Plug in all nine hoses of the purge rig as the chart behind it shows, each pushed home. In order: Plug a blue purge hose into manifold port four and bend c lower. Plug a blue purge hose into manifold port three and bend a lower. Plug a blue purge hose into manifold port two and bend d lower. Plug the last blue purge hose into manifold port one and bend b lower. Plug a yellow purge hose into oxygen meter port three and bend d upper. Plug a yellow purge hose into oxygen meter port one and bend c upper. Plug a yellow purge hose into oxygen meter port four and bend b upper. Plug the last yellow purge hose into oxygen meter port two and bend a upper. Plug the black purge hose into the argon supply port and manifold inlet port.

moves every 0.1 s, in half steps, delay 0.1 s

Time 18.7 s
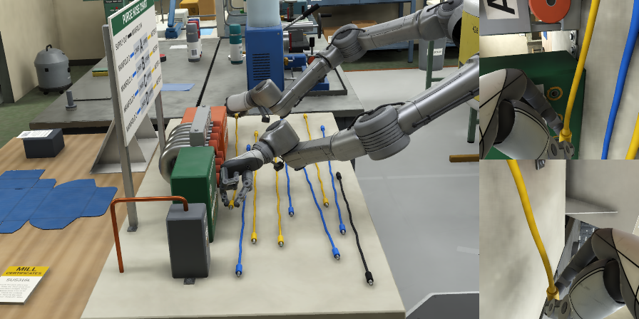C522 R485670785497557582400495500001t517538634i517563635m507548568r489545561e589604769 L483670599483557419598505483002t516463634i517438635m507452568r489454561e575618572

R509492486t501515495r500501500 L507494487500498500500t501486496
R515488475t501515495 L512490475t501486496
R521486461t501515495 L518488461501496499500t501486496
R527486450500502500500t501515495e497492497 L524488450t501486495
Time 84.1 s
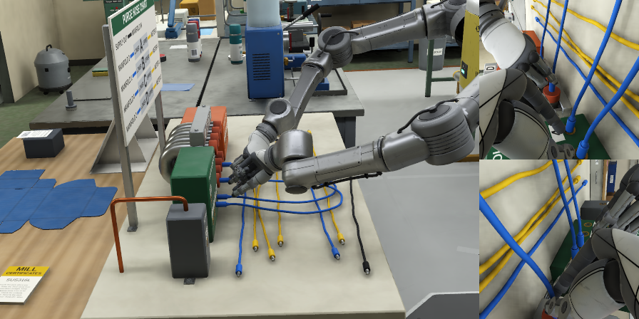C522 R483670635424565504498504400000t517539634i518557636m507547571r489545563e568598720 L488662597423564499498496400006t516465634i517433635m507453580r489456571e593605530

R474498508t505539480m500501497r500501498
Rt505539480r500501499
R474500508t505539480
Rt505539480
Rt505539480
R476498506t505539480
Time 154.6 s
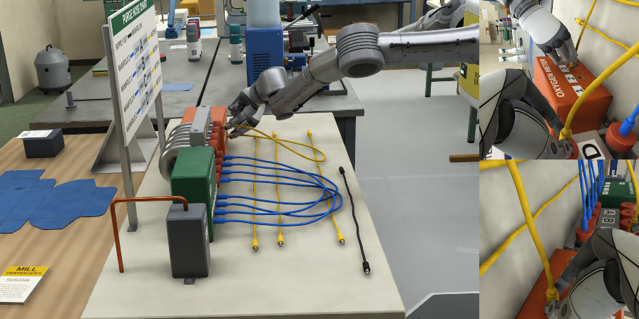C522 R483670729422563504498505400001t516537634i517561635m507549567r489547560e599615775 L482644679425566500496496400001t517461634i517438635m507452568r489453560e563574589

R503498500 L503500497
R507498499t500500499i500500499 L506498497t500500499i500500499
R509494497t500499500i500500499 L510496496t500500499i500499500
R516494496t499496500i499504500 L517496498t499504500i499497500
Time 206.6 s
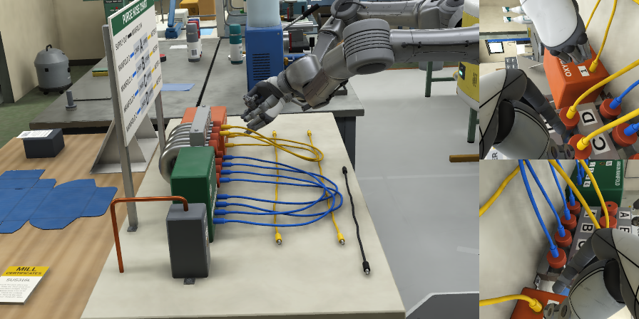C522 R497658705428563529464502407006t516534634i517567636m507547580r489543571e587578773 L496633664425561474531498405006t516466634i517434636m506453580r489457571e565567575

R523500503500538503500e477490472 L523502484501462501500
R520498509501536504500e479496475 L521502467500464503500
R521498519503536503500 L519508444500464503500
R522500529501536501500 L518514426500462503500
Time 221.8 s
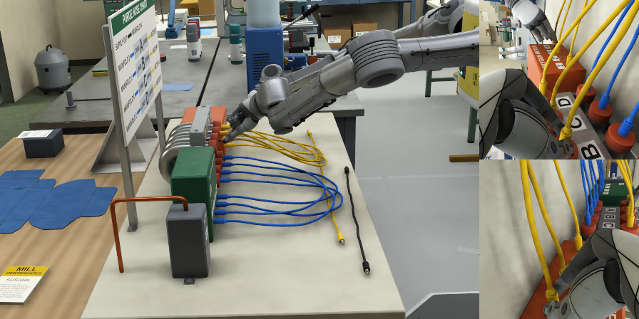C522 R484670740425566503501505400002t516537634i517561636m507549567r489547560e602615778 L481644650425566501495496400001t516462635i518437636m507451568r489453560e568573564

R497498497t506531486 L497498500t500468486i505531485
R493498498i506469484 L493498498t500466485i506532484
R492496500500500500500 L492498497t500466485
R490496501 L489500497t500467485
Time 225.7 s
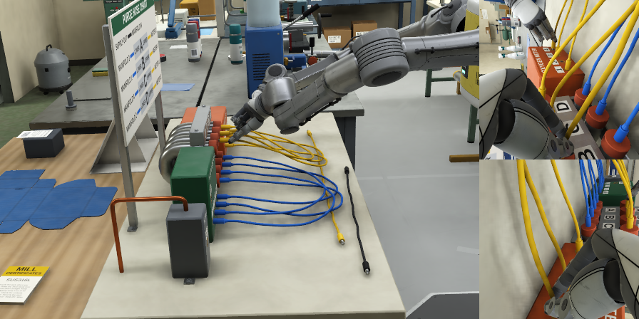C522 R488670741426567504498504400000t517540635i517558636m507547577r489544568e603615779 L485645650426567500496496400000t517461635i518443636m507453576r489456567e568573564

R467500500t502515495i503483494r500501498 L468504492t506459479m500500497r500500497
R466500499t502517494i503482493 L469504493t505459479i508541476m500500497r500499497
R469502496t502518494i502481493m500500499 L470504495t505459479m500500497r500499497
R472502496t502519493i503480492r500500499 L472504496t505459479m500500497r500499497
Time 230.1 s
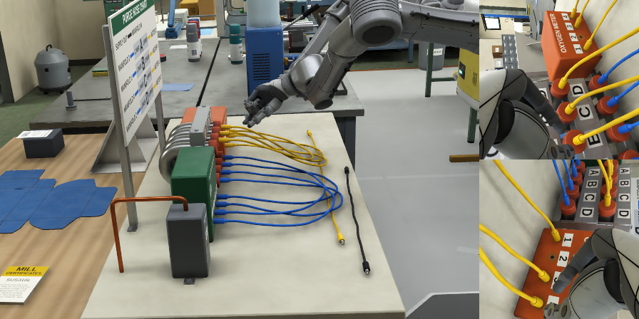C522 R499658739431564534457501410006t516534634i517567635m507547580r489543571e598568783 L497633650430564469539499408006t516466634i517434636m507453580r489456571e569551571

R531498501501534501500e478474474 L534506466500466503500
R541500503503536503500e488494487 L541510447500464503500
R548502504503536503500e496510498 L549514432498464504500
R552502506503534503500e500518503 L552518421498464504500
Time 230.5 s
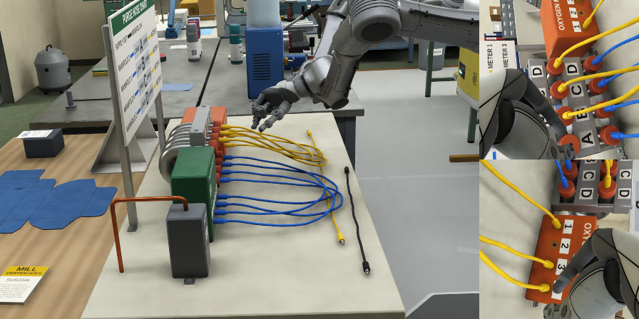C522 R507658741440563550436500423006t516534634i517567635m507547580r489543571e595561779 L505635641438563453560500420006t516466634i517434636m507453580r489456571e569551573

R554502507503532503500e501526507 L552520415499466501500e505508476
R551502507503530503500e504532510 L552518412499470501500e506508472
R548502507501528501500e504534510 L551520411497472503500e507512466
R549502508501526501500e507536510 L549522409497474503500e508516462
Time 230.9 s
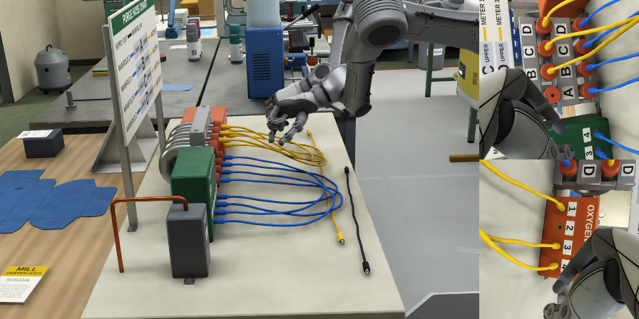C522 R518658744453562563420499441006t516534634i517567635m507547580r489543571e596565782 L517639622449562440577501436006t516466634i517434636m507453580r489456571e570552567

R549502508503524503500e507538510 L551522408499474501500e511526454
R548504510503524503500e504536507 L551522408499474501500e516546438
R546504508503526503500 L549526409499474501500
R545504507503526503500 L548530411499474501500
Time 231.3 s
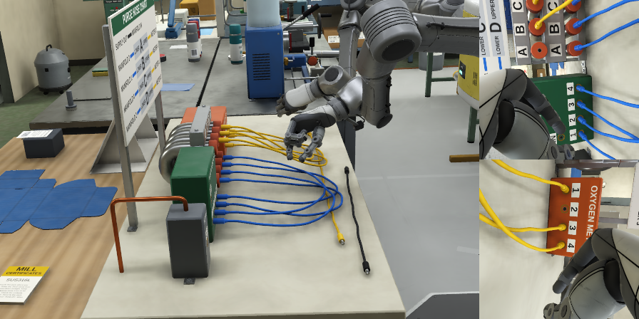C522 R530659747466560572409498459006t516534634i517567635m507547580r489543571e599574785 L529644600462561430589502454006t516466634i517434636m507453580r489456571e574560552

R544506508503526503500 L548532411497472503500
R545508510501526501500 L546536412497472503500e515532466
R544510508501526501500 L545540416497472500500e515530469
R542512510503528503500 L543544418497472500500e515536472
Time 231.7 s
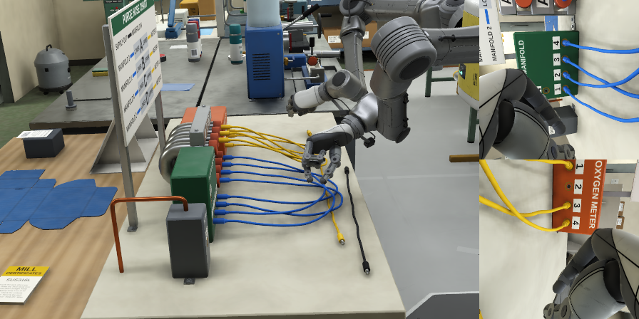C522 R539661749479559577403497475006t516534634i517567635m507547580r489543571e598577784 L539651583475559424596503471006t516466634i517434636m507453580r489456571e577565545

R538514508503528503500 L540548423497472503500e512540475
R531516507504526502500 L534548434497474503500e509542483
R525514506503522500500 L527544450499478501500e506536489
R520512503501516501500e484512483 L519534465499482501500
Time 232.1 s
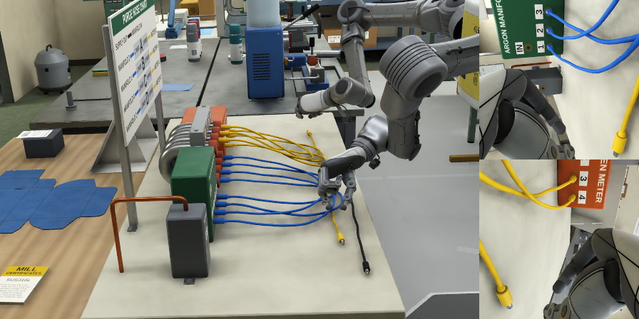C522 R547664751494558581400496495006t516534634i517567635m507547580r489543571e595584782 L547662567490558419599504490006t516466634i517434636m507453580r489456571e581573539

R513508502501512501500e482504481 L515524478499488501500
R506502500e488500487
Re496502496 L503502497
hold
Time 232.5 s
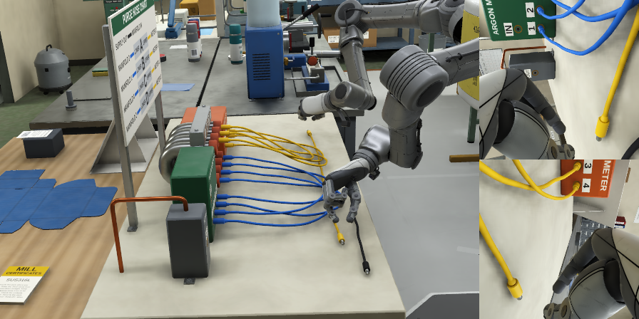C522 R550666752499557582400495502006t516534634i517567635m507547580r489543571e593585779 L550666563495557418600505498006t516466634i517434636m507453580r489456571e581578538

hold
hold
L503498500
R501500501 L503498503
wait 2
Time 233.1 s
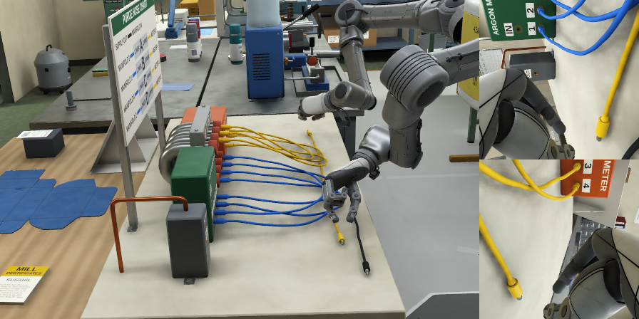C522 R550666752499557582400495502006t516534634i517567635m507547580r489543571e593585779 L550666563495557418600505497006t516466634i517434636m507453580r489456571e581578538

R501498501
hold
Rt500499500i500501500 Lt500501500i500499500
R503504497500498500500t500498500i500502500 L501504501500498500500t500502500i500498500
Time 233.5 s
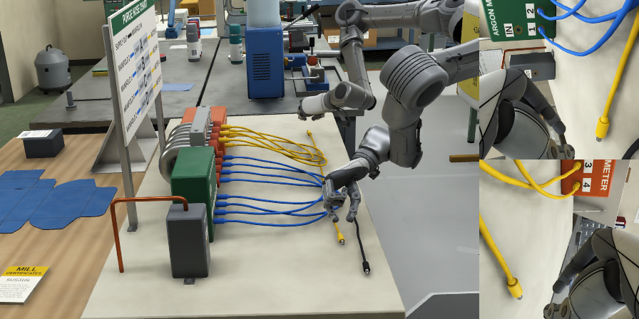C522 R550666752499557582400495502006t516534634i517567635m507547580r489543571e593585779 L550666563495557418600505497006t516466634i517434636m507453580r489456571e581578538

R504512496500492500500 L500512503499494499500
R503522494500488500500 L497522506499492499500
R500530494500486500500 L497530506500492500500
R502534496500490500500 L498534504500494500500
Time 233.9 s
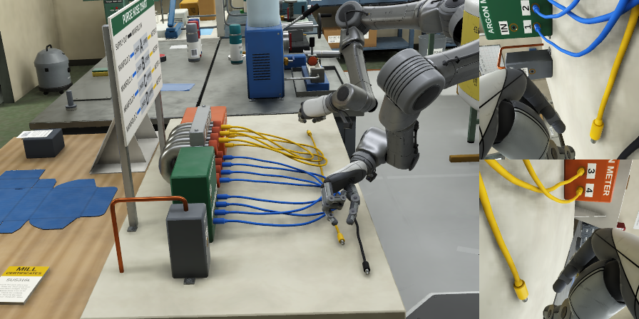C522 R550669751495557582400496497009t516533634i517568635m507547580r489543571e593587779 L549669564499557418600504501009t516468634i517432636m507453580r489456571e580581540

R503536497500494500500e493520490 L501536501
R503530500e492516488 L501532501
R501522499 L501524499
R503516500 L503516500
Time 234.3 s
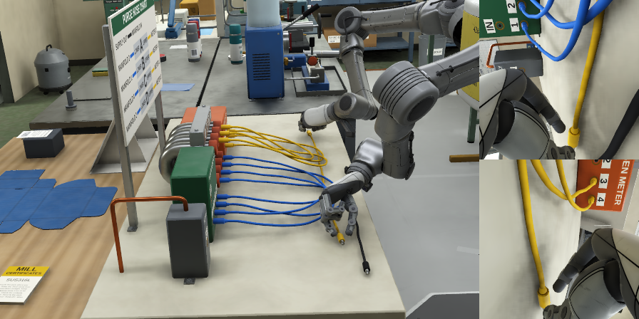C522 R549677751491557582400496492009t516533634i517568635m507547580r489543571e592591778 L549677564501557418600504504009t516468634i517432636m507453580r489456571e578587543

R503512500t500501500i500499500 L503510500i500501500
R503506500t501505500i500496500 L501504499t500496500i500505500
R501504501i500495500 L503502497
R501504501t501505500i500495500 Li501506500
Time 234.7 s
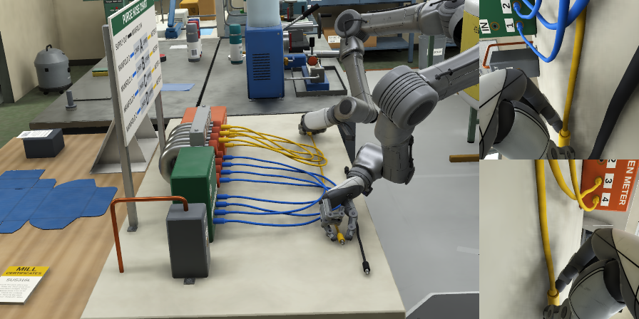C522 R549679751491557582400495492008t516533634i517567635m507547580r489543571e592593777 L549679564501557418600504504008t516468634i517433636m507453580r489456571e578589543

Rt501506500i501495500 L500504497t501495500i501506500
R500504503t501507499i500495500 Li501506500
Rt501506499i500499500 Lt500498499i500503499
Rt501512496i501491497m500500499 L502504496t501486495i502514494m500500499r500500498
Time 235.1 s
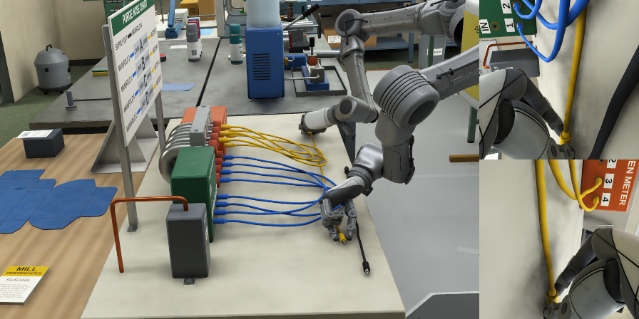C522 R550679751491557582400496492004t516534635i517562636m507547580r489543571e592593777 L549679564501557418600504504004t516466635i517439637m507453580r489456571e578589543

Rt503524491i504480491m500500497r500500497 Lt503474490i505524488m500500496r500500497
R500500503t504534485i506471485m500500496 L502498496t504467486i506529485r500500497
R501492501t504534485r500500497 L500492497t504467486i505527486m500500496r500500497
R501480499t504533486m500500497r500500497 L500480500501500501500t503468487i505526487m500500497r500500497e499482499
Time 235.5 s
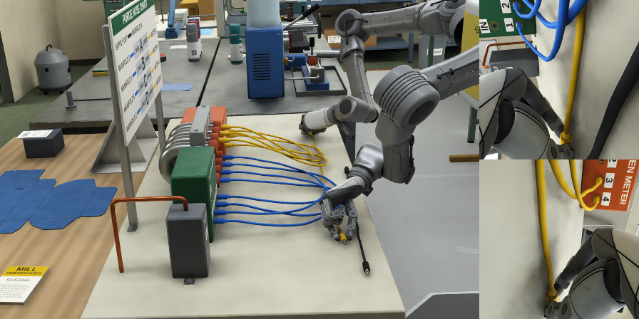C522 R549679751491557582400496492001t516537634i518560635m507547577r489543568e593592778 L549679564501557418600503504002t516465634i518442635m507453576r489456568e579589543

R501468499t503528489i504476489m500500497r500500497 L503466500t502477492i503519492m500500497r500500497
R504462499t502519494i503484494m500500497r500501497 L506462500t501485496i501512496m500500497r500499497
R504460499t502516495i502487495m500500497r500501497 L504462502t501485496m500500497r500499497
R501472499t502516495m500500497r500501497e499480501 L501474501t501485496i502514495m500500497r500499497
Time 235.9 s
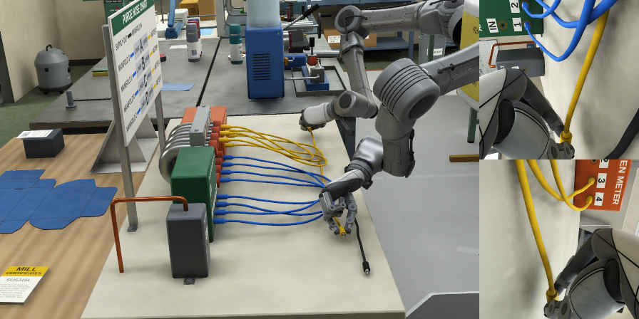C522 R549674751491557581400496492001t516537634i519561635m507547574r489544565e593589779 L549674564501557418600504504002t516465634i517440635m507453573r489456565e579584542

Rt502518494i502484494m500500497r500501497 Lt502482494i503517493m500500497r500499497
Rt502521493i503481492m500500497 L500498497t502478492i504520491m500499497
Rt503524491i504478490m500500497r500501498 Lt503475491i505523489r500499498
Rt503527489i504474488m500501498r500501499 Lt503472489i504526487r500499499
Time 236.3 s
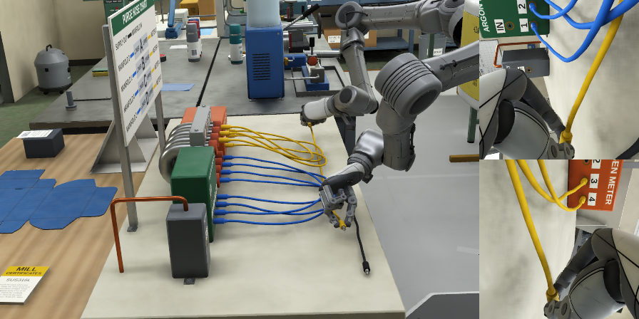C522 R549670750491557581400496492001t516537634i518561636m507547570r489545562e593587779 L549670565501557418600504504002t516465634i519440636m507453569r489454561e579582541

Rt504530487i506472486m500501498r500501499 Lt502475491i501523489m500499499
Rt504532486i506471485 Lt503473490i505524489
R508494500t504531486 L509496497t504469487i506528486
R523488501t504531486 L523488498t504469487
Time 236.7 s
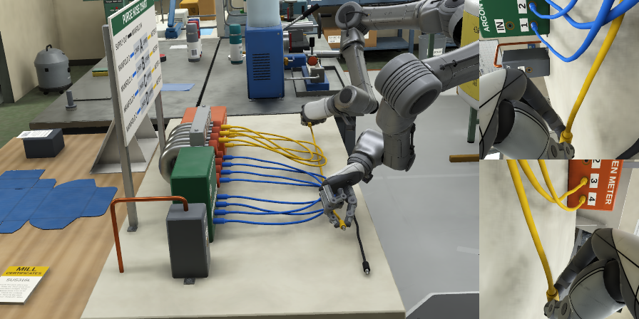C522 R549670751491557581400496492001t516537634i517561635m507548568r489546560e593587779 L549670565501557418600504504002t516464634i518441635m507451568r489453560e579582541

R541484500500502500500t504531487 L538484497t504469487
R561486498t504531487e511504509 L554486496500502500500t504470487e505498490
R572490498500502500500t504531487e511508509 L560490496t504470487
R575496501t504531487e513516507 L557496496500502500500t504470487i506529485
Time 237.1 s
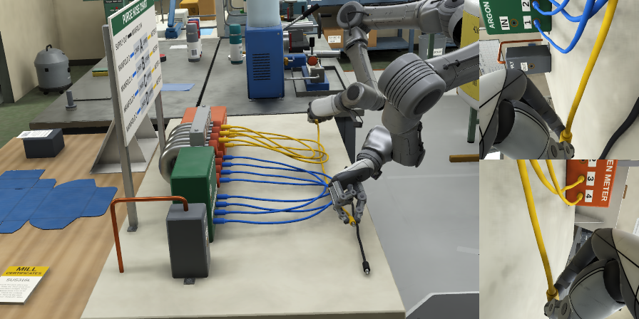C522 R559667750491558581400495492001t516538634i517561635m507548568r489546560e596587782 L558667564500558418600504503002t516464634i517440635m507451568r489453560e581582538

R565496499501502499500t504531487 L551496496t504470487e503506497
R548490499t504531486e501504501 L540490498t504470487e494488511
R526482498500502500500t504531486e493486496 L517482500499502499500t504470487e487472518
R497480500500500500500t503529488i505473487e492474497 L493478501499502499500t503472489i505527487e490468512
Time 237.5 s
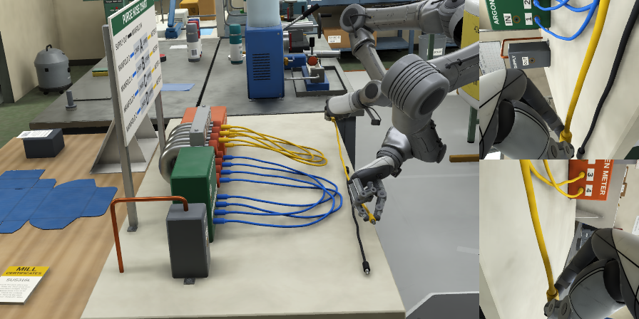C522 R572666750492557581400496493001t516537634i517561635m507548568r489546560e598588783 L567666564499558418600504501002t516464634i517440635m507451568r489453560e580580539

R467480500501496499500t502521493i503480492r500501499e496470498 L467474503500504500500t503475491i505524489e498460507
R443484501501492499500t501514496i502486495e493466496 L443474504500508500500t502483495i503516494m500500499r500500499
R425488499499488499500t502516495i503484494e493462496 L425476508501514499500t501486496i502513495
R412492497497480500500t502520493i503481492r500500501e503470503 L413476513501522499500t502482494i503516493e515476481
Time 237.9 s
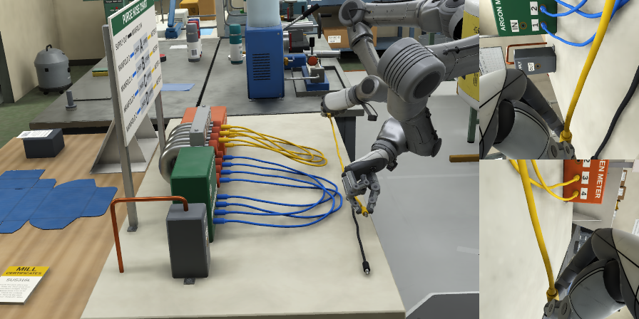C522 R562662750489557581401496489002t516537635i517561635m507548568r489547559e596580782 L557660565495557418600504496003t516464634i518440636m507451567r489453560e580570541

R414494496497474500500t502523492i504478491e515482513 L415478517501530499500t502479493i503520492m500500501e528504463
R425492494496468498500t503526490i505475489 L427478519504534499500t502476491i504522490r500500501e532504456
R439492491496464498500t503529488i505473487e522482518 L441478520504538499500t503474489i505525488e535504456
R447494490497464497500t504532487i506470485e528496523 L448478524503540500500t503471488i505528486e534506460
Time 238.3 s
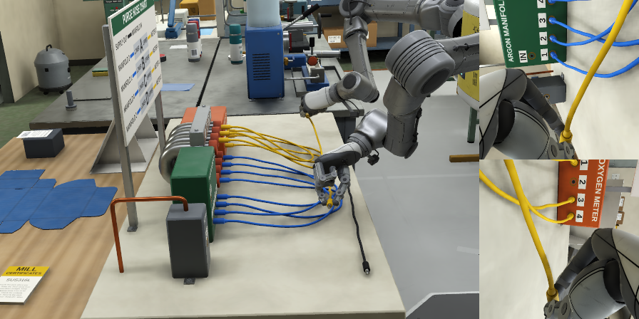C522 R545661749477559578404498473002t516537634i517561635m507548568r489547560e598577784 L541657568481559421598502478002t516464634i518440636m507451568r489453560e584570535

R448496491497464497500t504532487 L450478525503540500500t504470487i506529485e526496472
R447496490499462499500t504531487 L448478530503540497500t503470487e519482482
R447496487499464499500t504531487 L450474534503540497500t503470487e513472490
R448496486497464497500t503531487 L451470538503538497500t503470487e510472493
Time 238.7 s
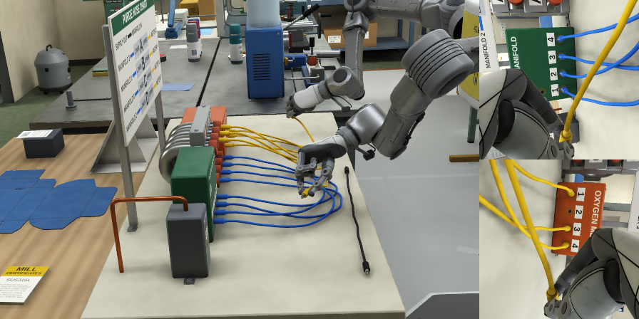C522 R532661746458560569414499449001t516537635i517561635m507548568r489547560e602574788 L528652575461560430587500451002t516464634i517440635m507451568r489453560e590568529

R450494482497464497500t503531487 L451466544503538497500t503470487e507472496
R451494477497464497500t503531487 L452462551503540497500t503470487e503474503
R451492475497464497500t503531487 L456458558503540497500t503470487e497470511
R451492472497464497500t503531487 L456454567503538497500t503470487
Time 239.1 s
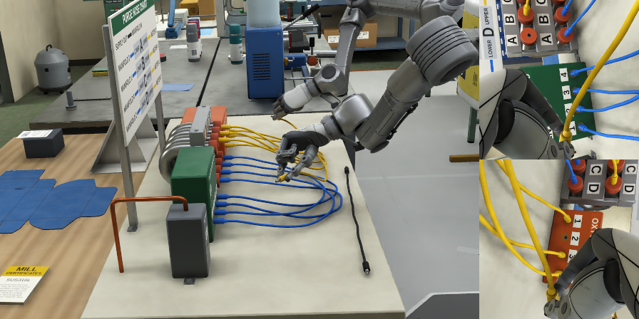C522 R518660741442562553433501426001t516537635i517561635m507548567r489547560e603571788 L514644586442562447567499426002t516464634i517440635m507451568r489453560e591560529

R451492466497464497500t503531487 L457454574502538496500t503470487
R453494465499462496500t503531487 L457460579502538496500t503470487
R454494463500462497500t503531487 L458470581500538497500t503470487e474490533
R453498462500464497500t503531487 L458482584500540497500t503470487e468500539
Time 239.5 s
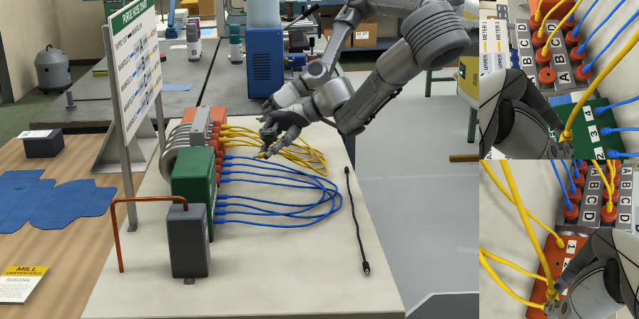C522 R508659734433563538452502412001t516537635i517561635m507548567r489547560e602572787 L505636601433564462547497412002t516464634i517440635m507451568r489453560e588556533

R453500459500464497500t503531487 L458492584502540496500t503470487e463516543
R453504459500464497500t503531487 L458498587500538497500t503470487e462526544
R457506463500468497500t503531487 L461502584500536497500t503470487e460534548
R464506471500472497500t503531487 L467504573501532499500t503470487e465536544
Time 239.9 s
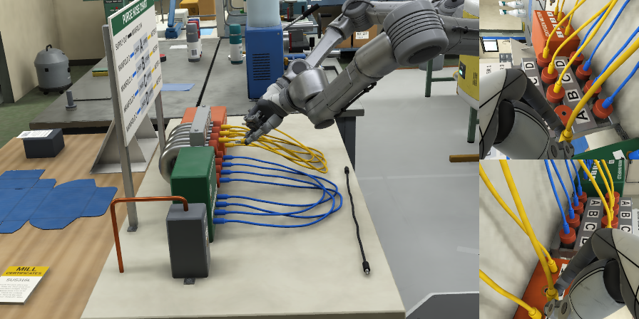C522 R497659724426565519478503403001t516537635i517561635m507548567r489547560e600585785 L495634620426565482520496402002t516464634i517440635m507451568r489453560e581557542

R472504474500478497500t503531487 L474504557501526499500t503470487
R479502478500484500500t503531487 L482504542501520499500t503470487
R488500484501488501500t503531487 L489500527501512499500t503470487
Rt503531487 Lt503470487
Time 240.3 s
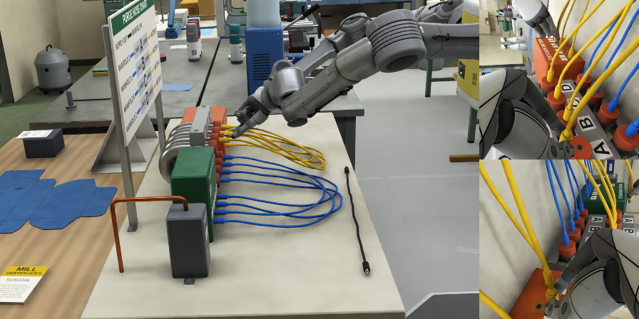C522 R489661718425566506496504400001t516537635i517561635m507548567r489547560e597599780 L487636635425567498499495400002t516464634i517440635m507451568r489453560e574563551

R502496496t502525491i504476489 L501496501t502477491i505523489r500500499
Rt501516495i503484494r500500499 Lt501485495i503515494m500500499
Rt501514495i502485494 Lt500487496i502514495
Rt501514495 Lt500486496
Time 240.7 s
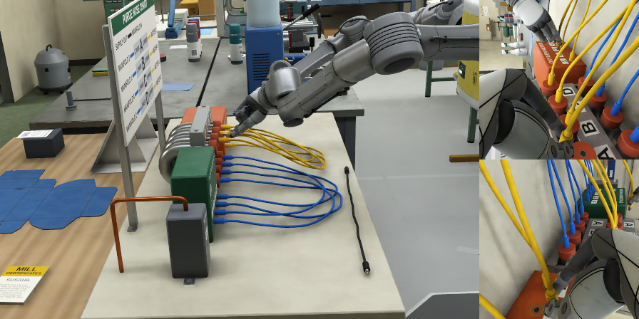C522 R489661718425566505497505400002t516537635i519561636m507548567r489547560e597599780 L487636636425567499498496400003t516464634i517440635m507451567r489453560e574563552

Rt501515495 Lt500486496
R501500499t502516495 L504500499t501486496
R503508500499498501500t502516495i502486495r500500501 L502508496499502499500t501485496m500500501r500500501
R501518501500498503500t502516495 L499520493499502496500t501485495
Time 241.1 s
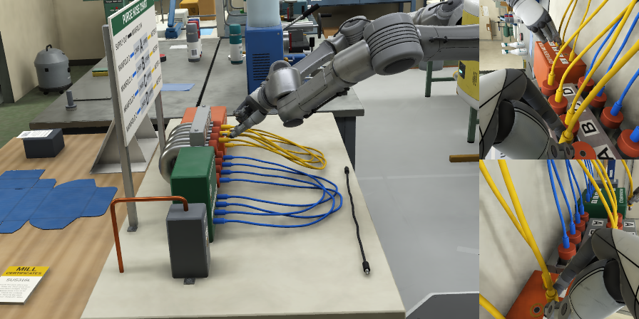C522 R489661718425566505497505400002t516536635i518561635m507548567r489547559e597599780 L487636636426567499498496400003t516465634i517440636m507451567r489453559e574563552

R500528503501498504500t502516495 L496528493500502494500t501485495
R496528501500498506500t502516495 L495530494500502494500t501485495
R493524498t502516495 L493524496500502494500t501486496
R494514497500498503500t502515495 L493514498t501486496
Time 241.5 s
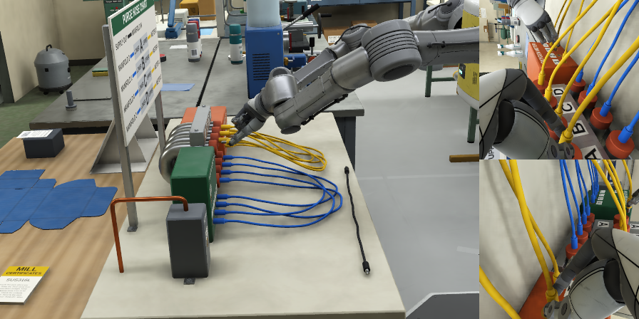C522 R488668718423564503499504400002t516536635i518561636m507548567r489547560e598608778 L485643635428570500496495400003t516465634i517440636m507451568r489453560e573568553

R497506497t502515495 L497506500t500486496
Lt500485496
Lt500485496
Lt500485495
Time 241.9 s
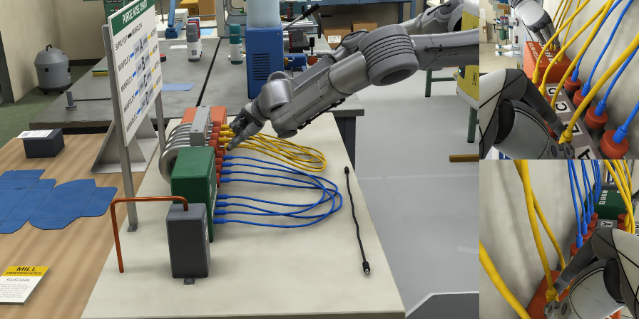C522 R486669718422563503500504400002t516537634i518561636m507548567r489547560e598610777 L484644635429570500495496400003t516465634i517440636m507451568r489453560e572569553

Lt500485495
Lt500485495
R501496499 Lt500486495
R503494497 Lt500486495
Lt500486496
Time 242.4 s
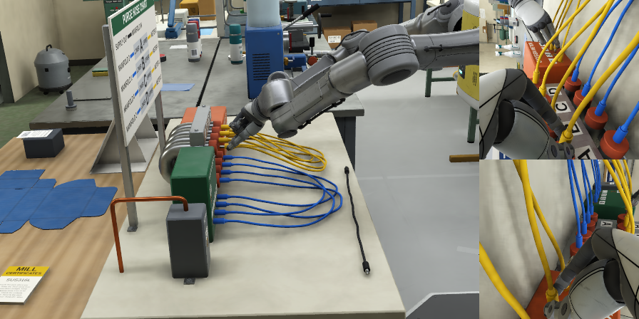C522 R486669718422563503500504400002t516537634i518561636m507548567r489547560e598610777 L484644635429570500495496400003t516465634i517440636m507451568r489453560e572569553

Lt500486496
R501498499 Lt500486496
Lt500485496
R500498497 L501500499t500485496
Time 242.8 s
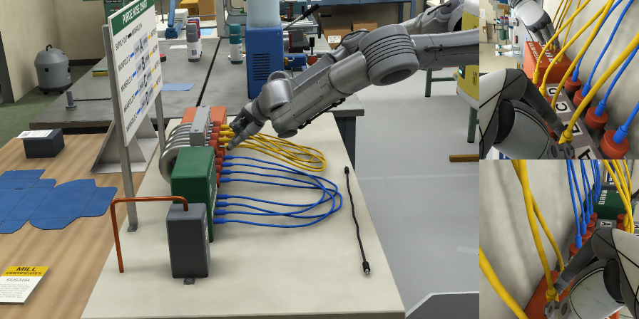C522 R486669718422563503500504400002t516537634i518561636m507548567r489547560e598610777 L484644635429570500495496400003t516465634i517440636m507451568r489453560e572569553

R496500498 L499502501t500485496
R494500497 L496502504t500485495
R495500494 L494500503t500485495
R494498497 L496500501t500486495
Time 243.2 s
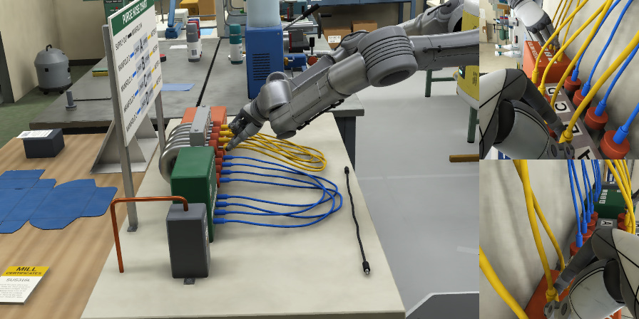C522 R485669717422563502500504400002t516537634i518561636m507548567r489547560e597611776 L483645636429570500495496400003t516465634i517440636m507451568r489453560e572570554

R497498497 L499500501t500486495
R497498497 L499498501t500486495
R499498499 Lt500486496
R499498499 L499496499t500486496
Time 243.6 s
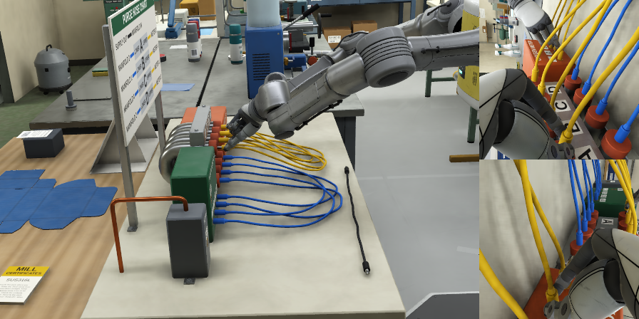C522 R484670717422563503500504400002t516537634i518561636m507548567r489547560e596611775 L482645636429570500495496400003t516465634i517440636m507451568r489453560e571571555

R496498498t503518494i503482492 L496496498t500486496
R496498498t503521493i503479491 L496498498t500485496
Rt504524491i504476489 Lt500484495i503515494
Rt504527490i504474488 Lt500481493i503518492
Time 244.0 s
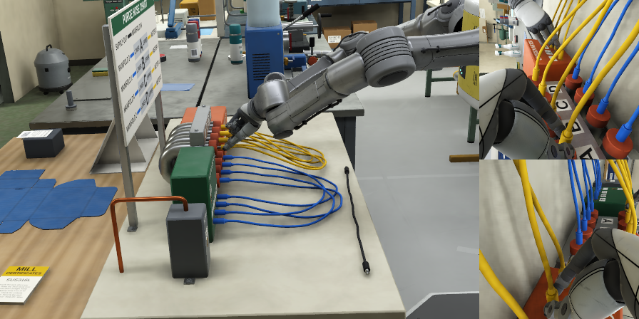C522 R484669717422563503500504400002t516537634i517561635m507548567r489547560e596611774 L482645636429570500495496400003t516465634i517440636m507451568r489453560e571571556

Rt505530488i506472486 Lt501478492i504521491
R497498500t505531487i506470485 Lt501475490i504524489
Rt505531487 Lt502472489i505526487
R496498498t505531487 L497498497t502470487i505529485
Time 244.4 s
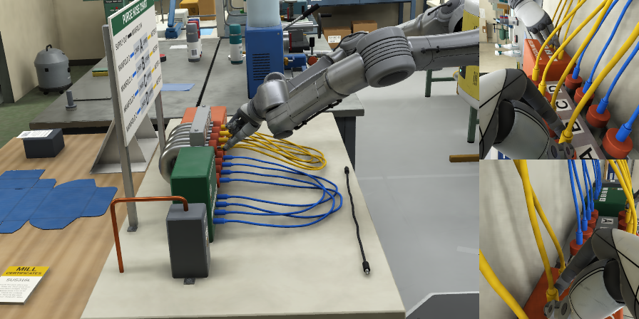C522 R483669717422563503500504400001t516537634i517561635m507548567r489547560e596611774 L482645636429570500495496400002t516464634i519440636m507451568r489453560e571571556

R493500498t505531487 L496498498t502470488
R490500501t505531487 L492498500t502470488
R489498503t505531487 L490498498t502471488
R487498501t505531487 L487500498t502470487
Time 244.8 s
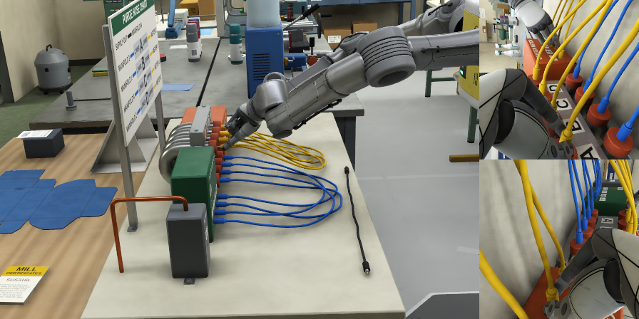C522 R483669717422563502500504400001t516537634i518561635m507548567r489547560e595612774 L481644636429571500495496400002t516464634i519440635m507451568r489453560e571571556

R486500500t505531487 L486502500t502470487
R487500498t505531487 Lt502470488
Rt505531487 Lt502471488
Rt505531487 Lt502471488
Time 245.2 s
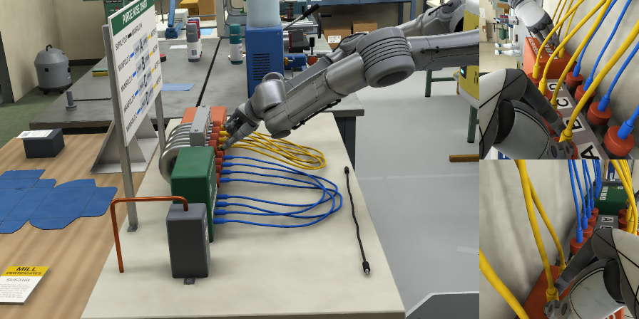C522 R482669717423563503500504400001t516537634i518561635m507548567r489547560e595612773 L480645636429571500495496400002t516464634i519440635m507451568r489453560e571571557

Rt505531487 L493500498t503470488
Rt505531487 Lt503470488
Rt505531487 Lt503471488
Rt505531487 Lt503471488
R492500500t503518494i503483493 L494500500t501483494i502517493
R494500500t500502500i500498500 L497500500t500498500i500502500
R497500500t500499500i500501500 L499500499t500501500i500499500
R501500499 L503500497
